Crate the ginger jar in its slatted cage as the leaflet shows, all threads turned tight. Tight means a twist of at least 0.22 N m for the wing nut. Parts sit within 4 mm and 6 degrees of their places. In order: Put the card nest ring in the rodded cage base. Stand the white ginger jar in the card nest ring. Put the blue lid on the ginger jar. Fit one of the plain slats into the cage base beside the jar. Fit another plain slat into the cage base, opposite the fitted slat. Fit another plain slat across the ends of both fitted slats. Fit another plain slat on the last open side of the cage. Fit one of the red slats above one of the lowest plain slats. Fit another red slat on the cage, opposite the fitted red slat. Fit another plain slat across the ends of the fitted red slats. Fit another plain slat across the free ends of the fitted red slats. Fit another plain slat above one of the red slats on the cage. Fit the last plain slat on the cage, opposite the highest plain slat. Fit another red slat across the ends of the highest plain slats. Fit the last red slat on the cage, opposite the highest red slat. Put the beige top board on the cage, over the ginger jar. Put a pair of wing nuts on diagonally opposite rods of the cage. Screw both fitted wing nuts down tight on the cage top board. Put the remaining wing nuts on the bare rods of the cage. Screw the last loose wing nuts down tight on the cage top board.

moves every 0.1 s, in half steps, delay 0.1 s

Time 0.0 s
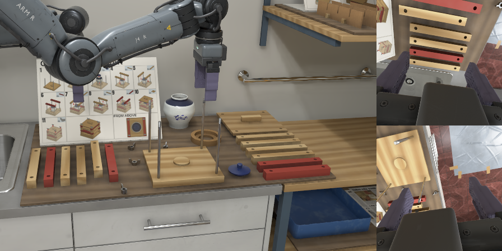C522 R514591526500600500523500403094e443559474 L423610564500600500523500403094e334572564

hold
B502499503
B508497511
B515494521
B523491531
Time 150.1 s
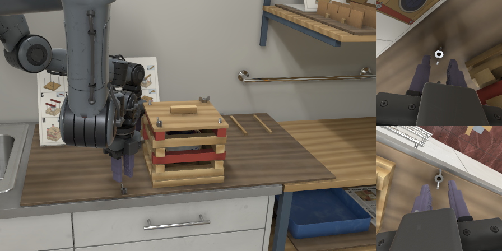C522 R460656528500600500434500424030e458578441 L457656599500600500584500446030e399572536

hold
hold
hold
R501516498500502500500 L500516498
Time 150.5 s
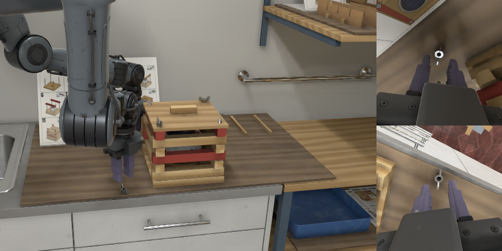C522 R460656528500600500434500424030e458578441 L457656599500600499584500446030e399571537

R503532497500504500500 L500532498
R501538496498504500500 L500536500
R501536498 L500534502
R502532500 L500532500
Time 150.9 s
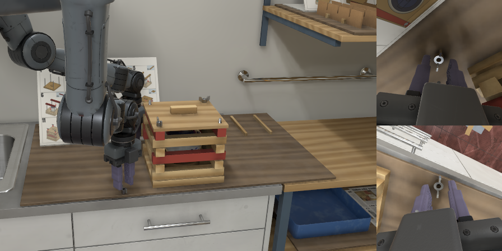C522 R460663528500600500433500426030e457578443 L457663599500600499584500446030e401570538

R500526500500500500470 L500526500502500500470
L498514500
R500502500 L498504500500500500500
L500500500
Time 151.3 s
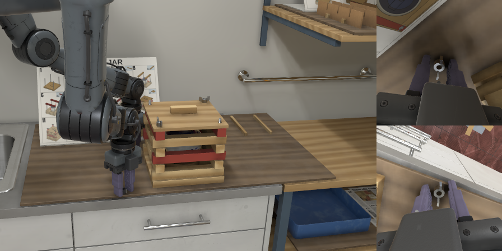C522 R460668528500600500433499426030e456578445 L457668599500600500584500446030e403569541

hold
hold
R500496500 L500496500
R502472500 L500472500
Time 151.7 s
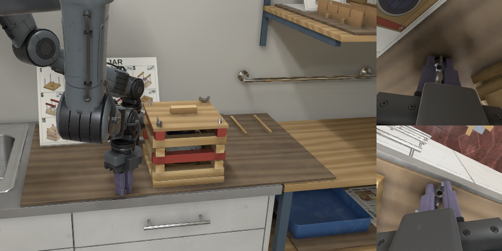C522 R460667528500600500433500426015e456578445 L457668599500600500584500446016e403569541

R503444497500496500500 L500442500
R509414488500480500500 L500412500
R517394478500466500500 L500388500
R522384472500458500500 L501376498500496500500
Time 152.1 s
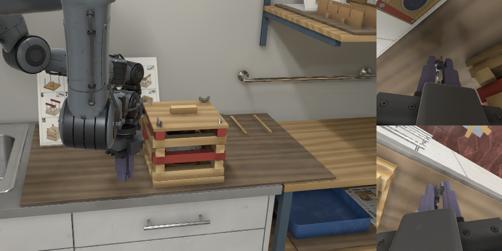C522 R462652526500600500441500420015e458579439 L457652599500600500584500446016e399572536

R524380472498454500500 L501374498498488500500
R524382472498454500500 L503374497499474502500
R532386478498454500500e505500485 L515382494499460502500
R556408501498450500500e492500518 L548414477498450500500
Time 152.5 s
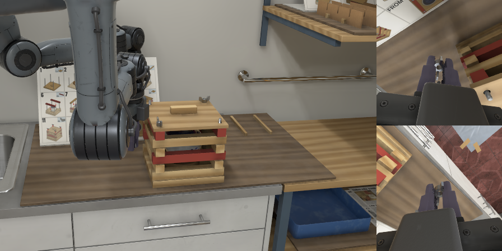C522 R467626520500600501471501404015e465579430 L458624598500600501591500459016e393574536

R583438530498446499500e491500551 L579450461500448500500
R600468551498450499500e501498574 L579478461500458500500
R607490562500454500500e513492583 L557494472500472500500
R606498566500454500500 L529500485
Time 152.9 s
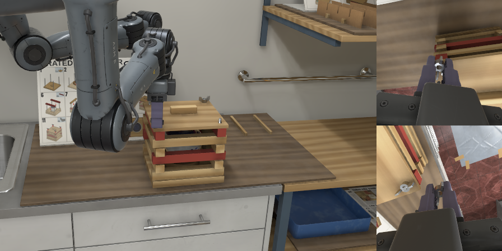C522 R486615527500600500510500400015e464579439 L472615591500600500600500492016e399570541

R606500568502454500500
R606500568502456500500
R606500566501456498500
R607498566501456498500
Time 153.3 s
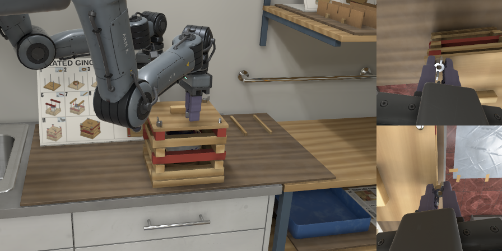C522 R510615542499600500543500410015e471574459 L475615590500600500600500495016e402569540

R600498561500460500500
R579498549502468500500
R556500536501476498500 L500500500498498500500
R529502518
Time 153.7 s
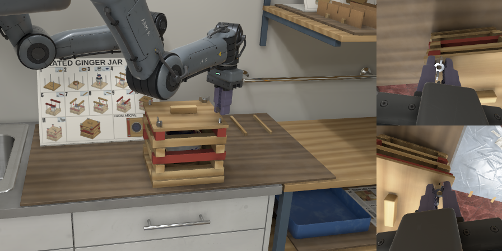C522 R529614554499600500567500425015e485564474 L475615590500600500600500495016e402569540

L500498500500500500500
R500502498500500500500 L500500500
hold
R500500498 L500500498
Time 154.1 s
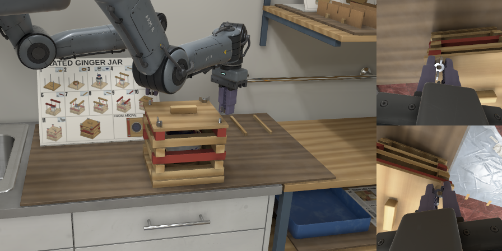C522 R531615555500600500569500428015e488562477 L475615590500600500600500496016e402569541

R489502488 L496502484
R477508479 L493508471
R477514479 L493514471
R484514485 L496514481
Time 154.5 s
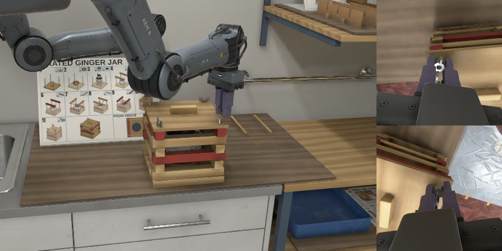C522 R528616552500600500569500427015e486564474 L474616585500600500600500496016e401570539

R494514493 L500514490
R500516498 L499514496
R500514500 L500514500
R500510500 L500512502
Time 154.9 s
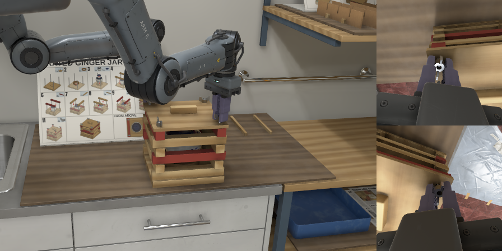C522 R527619551500600500569500428015e485566472 L474619584500600500600500496016e399571537

L500506500
R500506498 L500506500
hold
hold
R500506498500500500529 L500506500500500500528
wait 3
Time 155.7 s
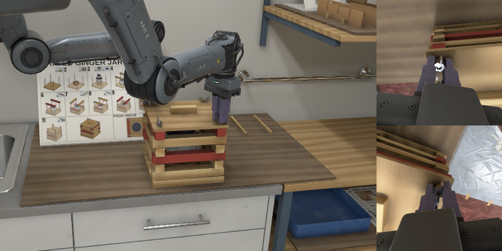C522 R527619551500600500569500427015e485566472 L474620584500600500600500496016e400571537

hold
hold
hold
hold
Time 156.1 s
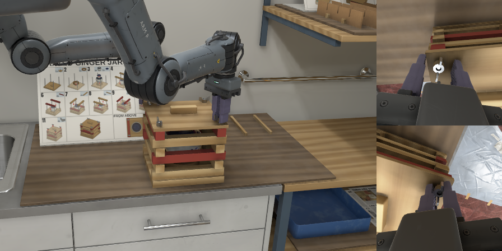C522 R527619551500600500569500427016e485566472 L474620584500600500600500496044e400571536

hold
hold
R497498505 L494498501
R492494510 L486496501
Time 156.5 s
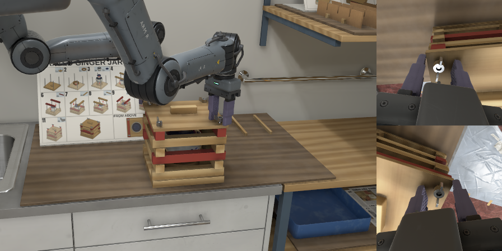C522 R527620551500600500569500427044e485566471 L474620584500600500600500496044e400571536

R480494503500498500500 L485496487500498500500
R467498481500496500500 L489498461500494500500
R455502484500496500500 L478502458500492500500
R451502518500496500500 L451502476500492500500
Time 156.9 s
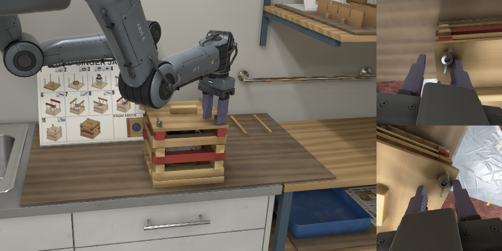C522 R521619549500600500570500429044e482568470 L471619579500600500600500498044e396573535

R468498546500494500500 L449500510500490500500
R503498549 L469500536500490500500
R531498544500496500500 L489500552500490500500
R542498542500494500500 L499498558500490502500
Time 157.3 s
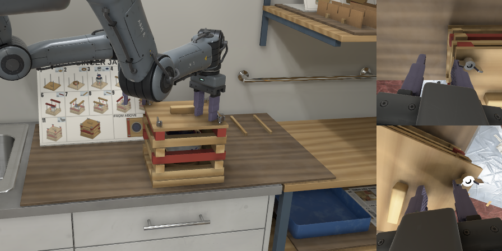C522 R517620556500600500572500431044e482565474 L462620580500600500600500505044e388575534

R545498525502494500500 L516498550500490502500
R550500484502494500500 L547498524500492500500
R534502453500496500500 L554500492500492500500
R500502447500496500500 L537500463500490500500
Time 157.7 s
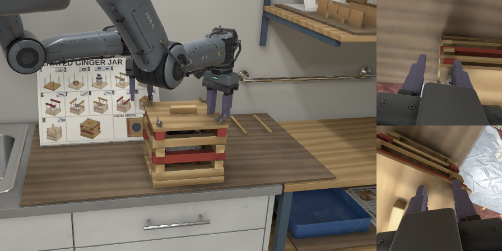C522 R527619559500600500575500434043e488560479 L468620590499600500599501512043e396572538

R472502449500494500500 L518500446500490500500
R460504450498494500500 L510502438500492498500
R454502472498496500500 L491502445500492498500
R448500514500496500500 L457500467500490500500
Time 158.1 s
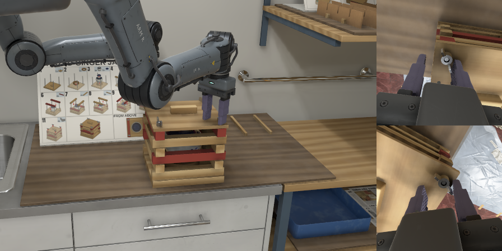C522 R522619549500600500578500437044e482568470 L472620578500600500598500519044e397572536

R462500542500496500500 L446500498500492500500
R495500548500494500500 L461502527500492500500
R526498549500494500500 L478500548500490500500
R536498549500496500500 L488498556500490500500
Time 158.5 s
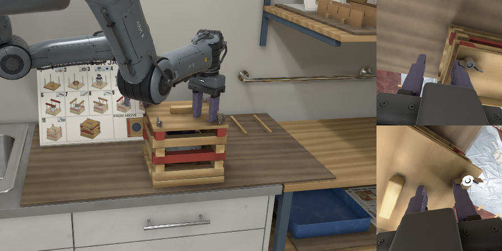C522 R517620556500600499580500440044e481566473 L463620579500600500597500526044e389575535

R542496529502494500500 L506498552500490502500
R551498488 L541500534500492500500
R540502458500496500500 L554500504500492500500
R507500449500494500500 L543498472500490500500
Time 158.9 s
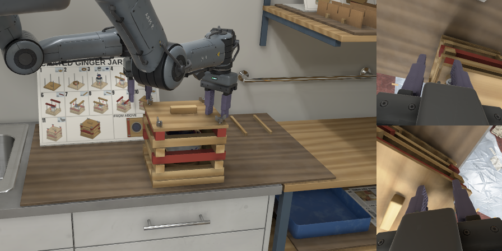C522 R525619560500600500582500443043e487561479 L465620588500600500595500532043e395572538

R478500448500494500500 L528500451500490500500
R467504446498496500500 L521502440500492500500
R459504466498496500500 L503502444500492500500
R448500506500496500500 L466500459500490500500
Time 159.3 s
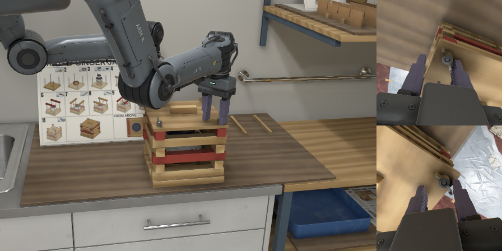C522 R522620548500600500584500446044e482568470 L473620578499600500592500539044e398572537

R457498537500496500500 L447500485500490500500
R488500548500494500500 L455502519500492500500
R520500551500494500500 L469500544500492500500
R533498552500496500500 L475500553498490500500
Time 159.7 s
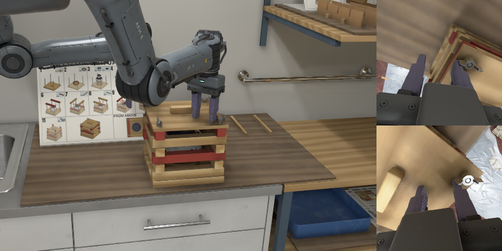C522 R517620555500600500586500450044e480567472 L464620577500600500589500546044e389574537

R536498533502496500500 L495500550500490500500
R550498495502494500500 L534498541500490500500
R544500461500494500500 L553500515500490500500
R515500449500496500500 L547498483502492500500
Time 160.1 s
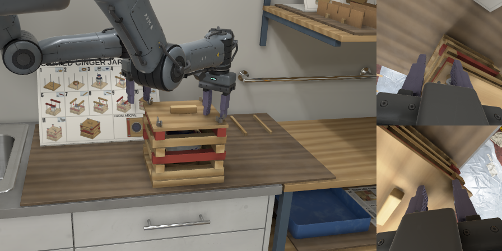C522 R525619559500600500588500453043e487561478 L466620587500600499585501553043e394572539

R483502444500496500500 L538498458502492500500
R470504443498496500500 L533500447500490500500
R463504463498494500500 L514500445500490498500
R447500502500494500500 L475500452500492500500
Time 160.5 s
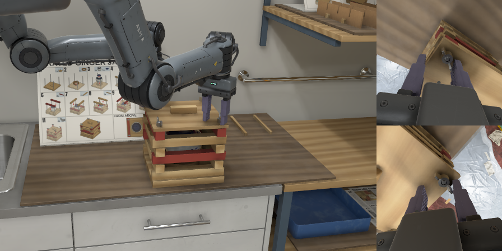C522 R522620547500600500590500456044e482568470 L474620578500600500581500559044e400571538

R451500530500496500500 L451502476498492500500
R484500547500496500500 L453502509498490500500
R515498554500494500500 L461500536500490500500
R525498556500494500500 L466500547500492500500
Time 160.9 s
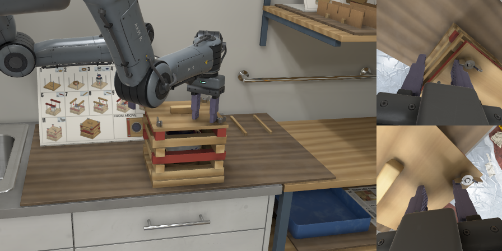C522 R516620554500600500591500459044e480567471 L466620575500600500577500564044e391573538

R533498536500496500500 L485500549500492500500
R551500498500496500500 L523500546500490500500
R548500468502494500500 L547500526500490500500
R518500453500494500500 L550498493500490502500
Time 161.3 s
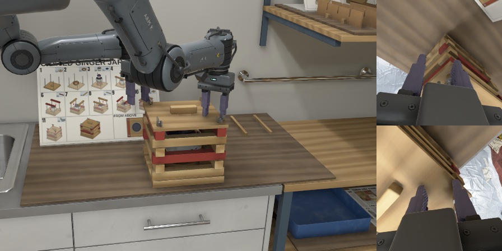C522 R524620559500600500593500463043e487561478 L466620585500600499572500569043e393572539

R498502455 L538498479502492500500
R502502473 L524500490505498495500
R509502488 L515500503504500493500
R508502498500500500500 L508500506503500493500
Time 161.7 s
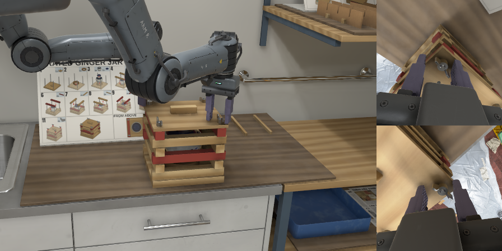C522 R526620551500600500594500465044e485565473 L473620583501600501569498572044e400570539

R504502499 L503500505503500495500
hold
hold
R500500500500500500460 L500500500500500500460
R500500500500500500460 L500500500500500500460
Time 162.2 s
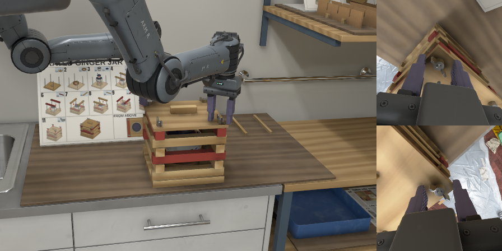C522 R527620551500600500594500465044e486565472 L474620584504600503569495572044e400571537

R500500500500500500460 L500500500500500500460
R500500500500500500460 L500500500500500500462
hold
hold
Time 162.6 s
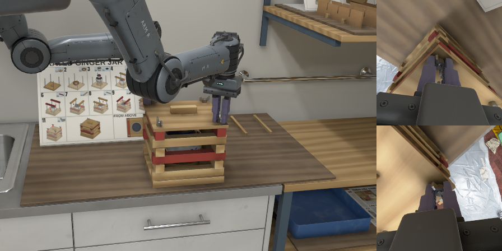C522 R527620551500600500594500465015e486565472 L474620584504600503569495572015e400571537

hold
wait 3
R500500500500540500504 L500500500502540500504
R500500500500578500500 L500500500504578501500
R500500500500590500500 L500500500505590503500
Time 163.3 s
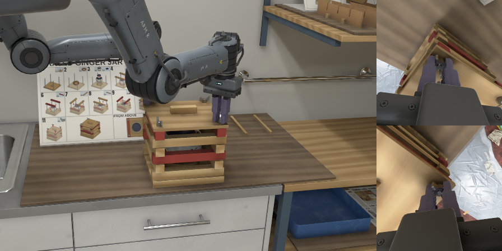C522 R527620551500600500584500446015e485566472 L474620584504600502583495556015e400571537

R500500500500592500500 L500500500507592503500
R500500500500592500500 L500500500506592501500
R500500500500592500500 L500500500504592501500
R500500500500590500500 L500500500504592501500
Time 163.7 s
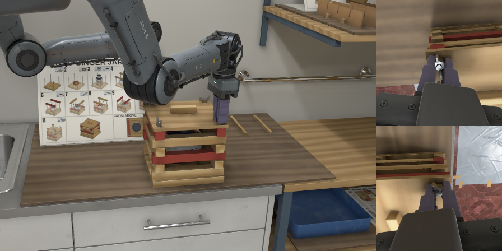C522 R527620551500600500529500404015e484566471 L474620584504600503599496488015e398573534

R502498500500590500500 L500500500505592503500
R502498500500590500500 L500500502505590503500
R502498500500592500500 L500500500504590501500
R500498500500590500500e500498502 L500500500504590501500
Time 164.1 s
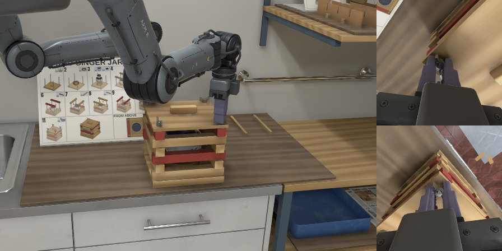C522 R527620551500600500460500408015e484566472 L474620584504600503568499427015e397573533

R500498500500584500500 L500500500505586503500
R501498498500554500500 L500500500502554501500
hold
hold
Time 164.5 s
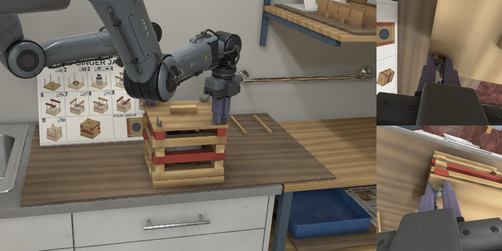C522 R527620551500600501422500438015e484566473 L474620584504600503526501403015e397573531

R500498498498548500500 L500500500502548501500
R500498498498594500500 L500500500505594503500
R500498500498608500504 L500500500505608503500
R500498500500602500500 L500500500505602503504
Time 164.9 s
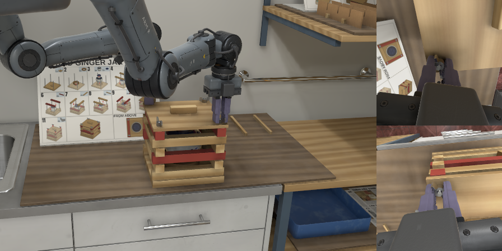C522 R527620551500600500403500477016e484565474 L474620584504600503483503401016e398573531

R500498500500568500504 L500500500505568503500
R500498500500528500504 L500500500502530501504
R500498500500512500504 L500500500500514502504
L500500500502510501504
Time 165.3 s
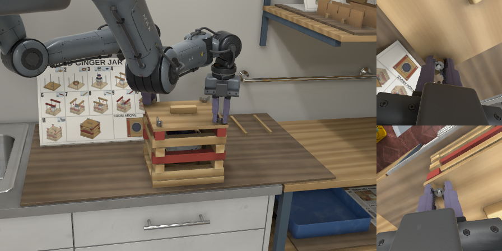C522 R527620551500600500401500512019e484563477 L474620584504600502449504414019e399573531

R500498500500508500504
hold
hold
R500498500500506500511 L500500500500506500511
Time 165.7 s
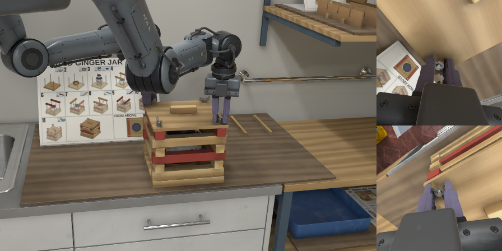C522 R527620551500600500401500513019e484563477 L474620584504600503448504414019e399573531

hold
hold
hold
R500486500 L500486500
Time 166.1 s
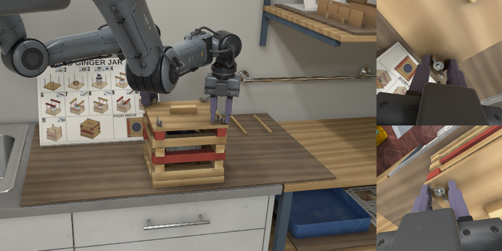C522 R527620551500600500401500515030e484563477 L474620584504600502446504416030e399573531

R500460500 L498460500
R511456493498494500500 L500454510
R529476483498482500500 L503474530498500499500
R549490470496468501500 L507492558495500497500
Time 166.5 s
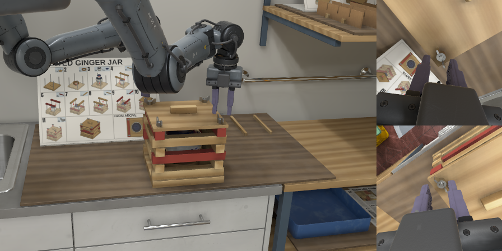C522 R529613550500600499401500512030e488563475 L474613586505600502446505416030e401572530

R568494456494454499500 L510496580493500497500
R579492449494444499500 L511492594493500497500
R577492441494440499500 L512492596493500496500
R560494433493442497500 L508492580495500497500
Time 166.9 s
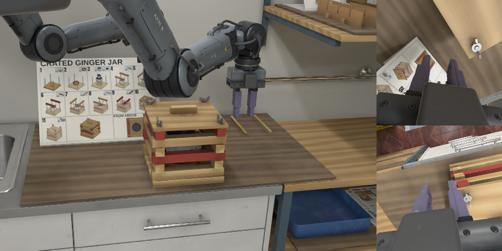C522 R544611540501600495403500475030e494563471 L476612604507600497446501416030e408566541

R535496422493444497500 L505494558497500497500
R516500427493452497500 L502498534
R505502443495466497500 L501500514
R500500465498480499500 L501500504500500500500
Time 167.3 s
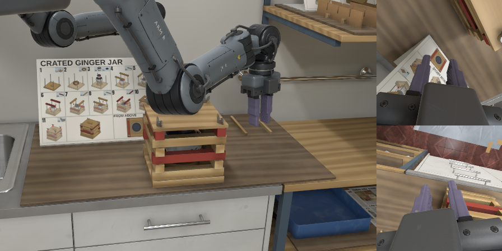C522 R551610524506599492421500439030e497567458 L477611615509599494446500416030e412559552

R498500484
hold
hold
hold
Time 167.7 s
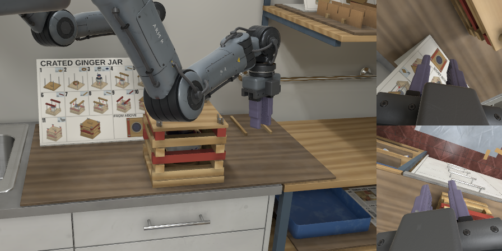C522 R551610521507599492424500435030e496569453 L477611615509599494446500416030e413558552

hold
hold
hold
hold
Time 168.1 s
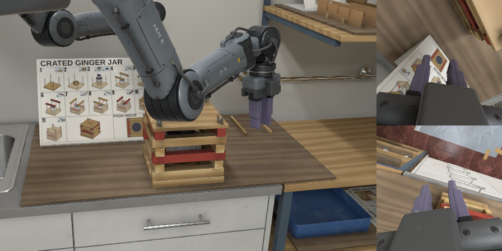C522 R551610521507599492424500435030e496569454 L477611615509599494446500416030e413558552

hold
hold
hold
hold
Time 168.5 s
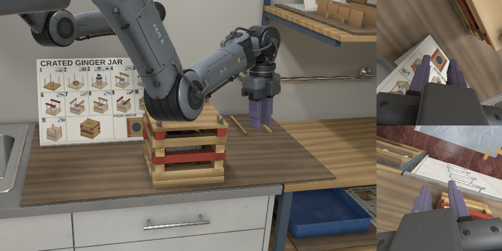C522 R551610521507599492424500435030e496569454 L477611615509599494446500416030e413558552

done
